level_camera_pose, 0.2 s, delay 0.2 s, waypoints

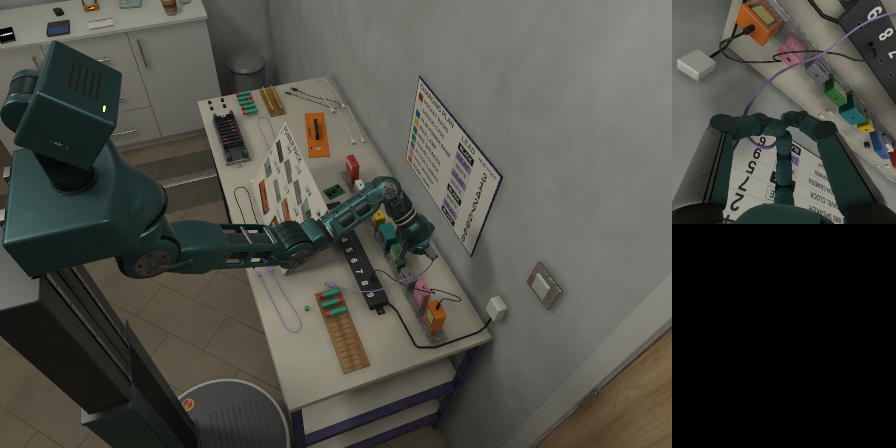R 250 1049 784, 37 91 16, -51 6 86, 1, tips 0 -7 136, 7 4 155, -9 5 137. Base. Camera 1298, 1 77 64, 100 -1 0
R562762446537591516449506586001t500500500i500500500m500500500 B500500500

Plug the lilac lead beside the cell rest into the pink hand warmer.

R566768441530595506432517572000t500510492i490494494m514492488
